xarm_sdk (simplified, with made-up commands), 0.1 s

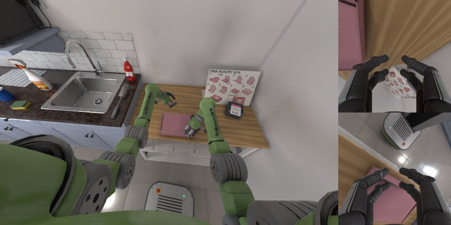R 471 -62 909, -23 24 -94, -66 67 33, 21, tips 19 -19 146, 18 18 146, -18 18 146, -18 -18 146. L 714 89 936, 41 -47 -78, 88 43 20, 28, tips 18 23 147, 18 -22 146, -18 -21 147, -18 21 147. Base. Camera 107 14 1600, 60 10 -80, 17 -99 0
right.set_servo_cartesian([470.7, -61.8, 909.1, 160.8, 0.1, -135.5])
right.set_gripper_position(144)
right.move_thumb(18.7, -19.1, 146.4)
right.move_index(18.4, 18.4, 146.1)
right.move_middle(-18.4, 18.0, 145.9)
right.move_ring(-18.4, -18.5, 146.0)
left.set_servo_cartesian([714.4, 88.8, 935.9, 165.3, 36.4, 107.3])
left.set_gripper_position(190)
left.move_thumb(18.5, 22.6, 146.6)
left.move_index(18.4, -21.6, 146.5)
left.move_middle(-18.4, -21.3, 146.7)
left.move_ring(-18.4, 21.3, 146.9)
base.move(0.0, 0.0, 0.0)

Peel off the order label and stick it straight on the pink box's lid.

right.set_servo_cartesian([481.8, -114.9, 910.4, 155.3, 0.3, -155.0])
right.set_gripper_position(164)
right.move_thumb(18.7, -20.4, 147.0)
right.move_index(18.4, 20.0, 146.7)
right.move_middle(-18.4, 20.2, 146.4)
right.move_ring(-18.4, -19.7, 146.6)
left.set_servo_cartesian([687.3, 97.7, 940.0, 178.3, 27.5, 128.4])
left.set_gripper_position(144)
left.move_thumb(18.5, 19.0, 146.6)
left.move_index(18.4, -17.5, 146.0)
left.move_middle(-18.4, -16.6, 146.2)
left.move_ring(-18.4, 16.6, 146.4)
